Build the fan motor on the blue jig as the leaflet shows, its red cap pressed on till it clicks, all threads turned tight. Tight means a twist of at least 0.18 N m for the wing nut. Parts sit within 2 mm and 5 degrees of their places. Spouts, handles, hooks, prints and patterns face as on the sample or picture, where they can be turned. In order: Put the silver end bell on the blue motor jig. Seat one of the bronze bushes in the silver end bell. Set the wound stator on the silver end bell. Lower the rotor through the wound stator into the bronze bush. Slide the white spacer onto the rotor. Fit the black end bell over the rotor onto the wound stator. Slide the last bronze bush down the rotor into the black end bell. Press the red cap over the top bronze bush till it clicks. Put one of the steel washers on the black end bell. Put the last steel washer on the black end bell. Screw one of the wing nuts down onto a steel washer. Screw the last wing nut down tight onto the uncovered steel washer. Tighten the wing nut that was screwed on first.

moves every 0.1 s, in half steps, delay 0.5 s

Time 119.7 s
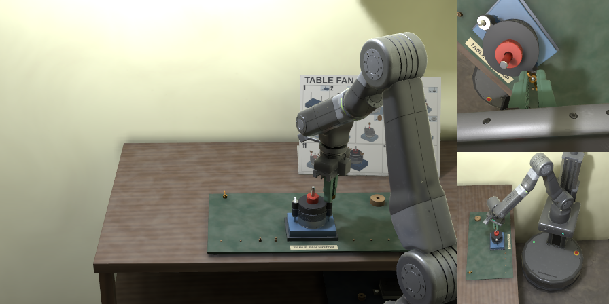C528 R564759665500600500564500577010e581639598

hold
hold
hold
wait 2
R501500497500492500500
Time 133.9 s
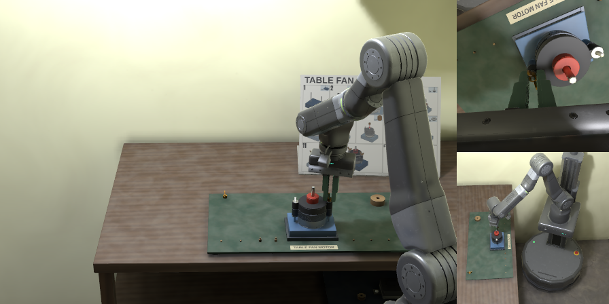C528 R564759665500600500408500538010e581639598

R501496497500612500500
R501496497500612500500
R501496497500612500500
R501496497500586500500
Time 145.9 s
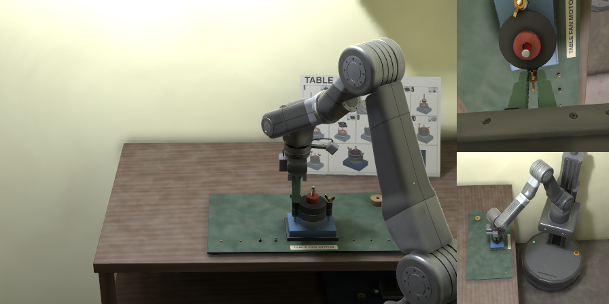C528 R542758665500600500484500401011e571642599

R502502499500612500500
R502502499500612500500
R502502499500612500500
R502502499500612500500
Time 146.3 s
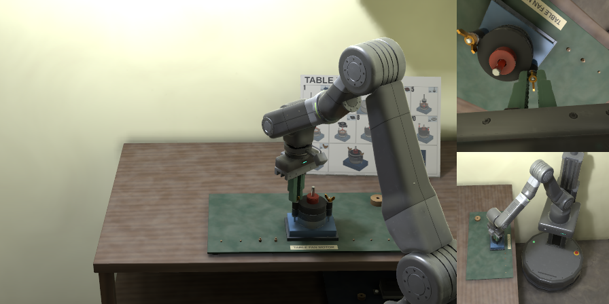C528 R542758665500600500417500445011e571642598

R502502499500614500500
R502502499500614500500
R502502499501612502500
R502502499501612502500
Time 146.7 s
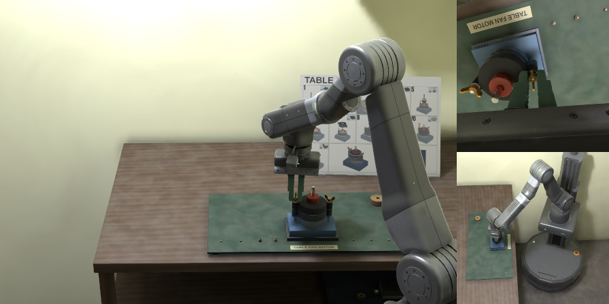C528 R542758665500600500401500515011e571642598

R502500499500612500500
R502500499500612500500
R502500499500612500500
R502500499500606500500
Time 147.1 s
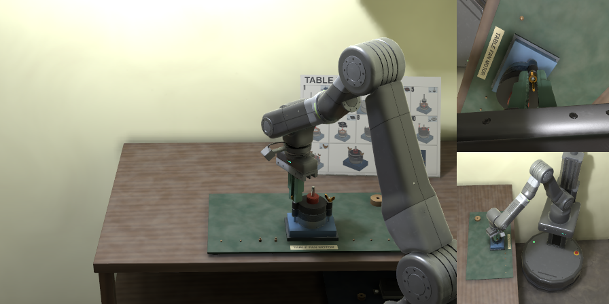C528 R542758665500600500453500588011e571642599

R502500499500566500500
R502500499500524500500
hold
hold
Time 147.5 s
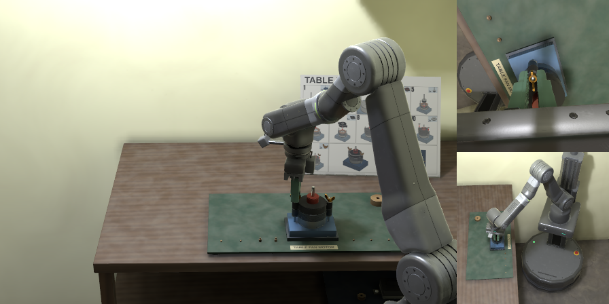C528 R542758665500600500524500597011e571642599

R502500499500500500521
hold
hold
hold
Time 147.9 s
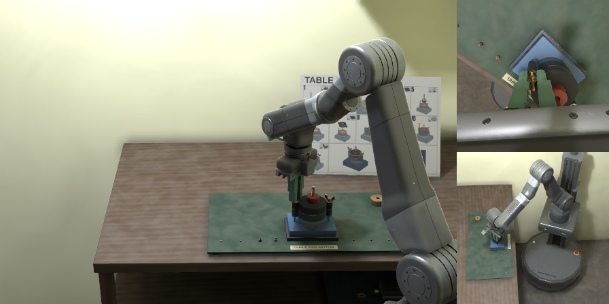C528 R542758665500600500568500573011e571642599

hold
hold
R501498497500492500500
R501498497500452500500
R501498497500410500500
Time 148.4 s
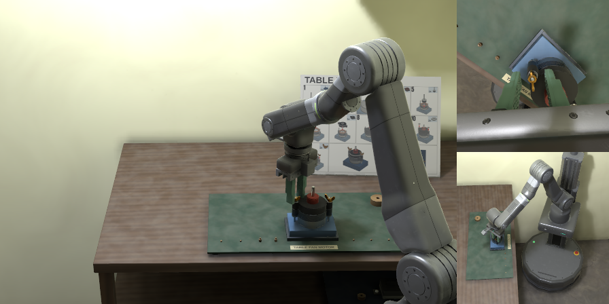C528 R543759666500600500568500573032e571642599

R501498497502392499500
R501500497502390499500
R501498497500388500500
R501498497500388500500
R501498497500388500500
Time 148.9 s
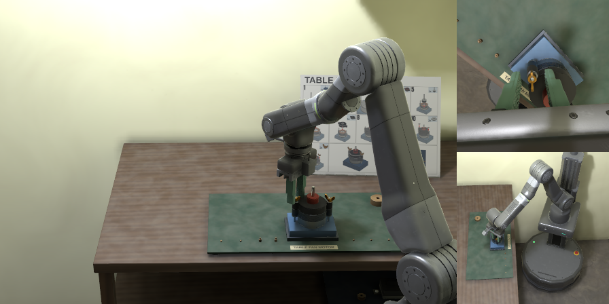C528 R543759666500600500556500583032e571642599

R501500497500388500500
R501500497500388500500
R501498497500388500500
R501498497500388500500
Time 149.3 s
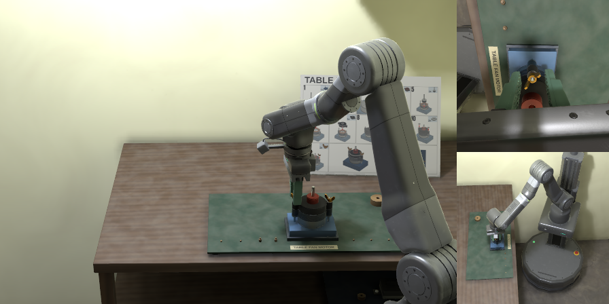C528 R542759665500600500478500598032e571642599

R501498497500390500500
R501498497500390500500
R502498499502388499500
R502498499502388499500
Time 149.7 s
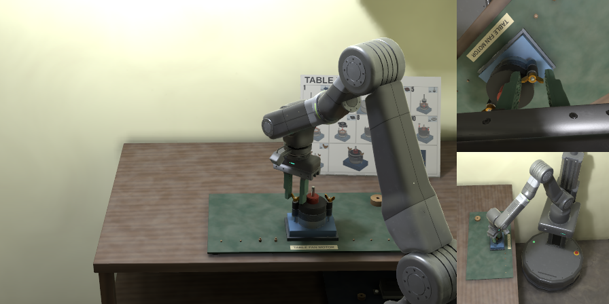C528 R542759665500600500413500549032e571642599

R501498497500388500500
R501498497500388500500
R501498497502388499500
R501498497502388499500
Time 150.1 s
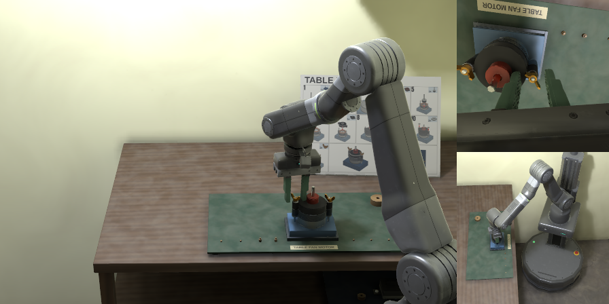C528 R542759665500600500405500469032e571642599

R501498497500388500500
R501500497499388498500
R501500497500388500500
R501498497500388500500
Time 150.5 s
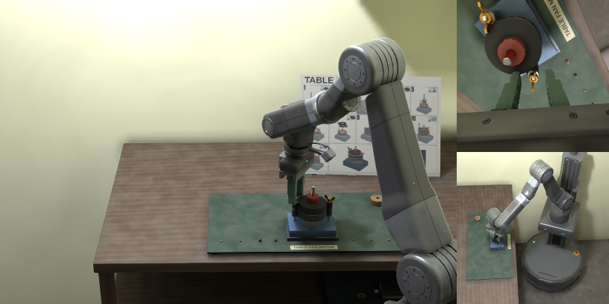C528 R542759666500600500450500413032e571642599

R501496497502390499500
R501498497502390499500
R501498497500388500500
R502498499500388500500
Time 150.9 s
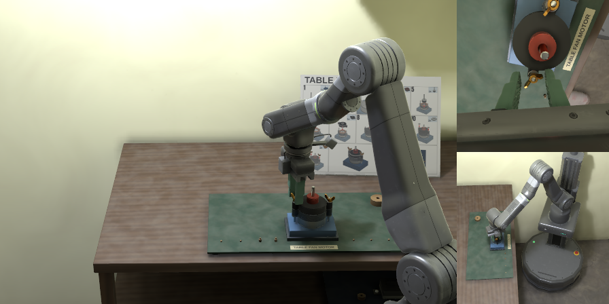C528 R543759666500600500541500409032e571642599

R501498497500396500468
R501500497500434500500
R501500497500484500500
R501498497500542500500
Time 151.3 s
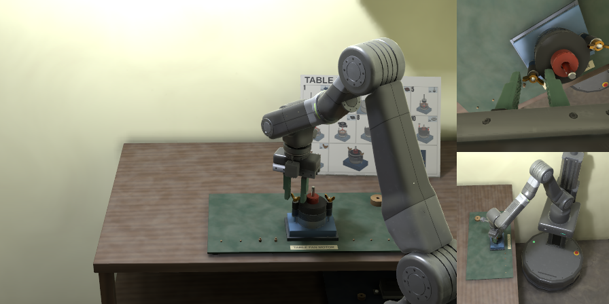C528 R542759665500600500595500469032e571642599

R503498496500588500500
R503498496500608500500
R501498497500612500500
R501498497501612502500
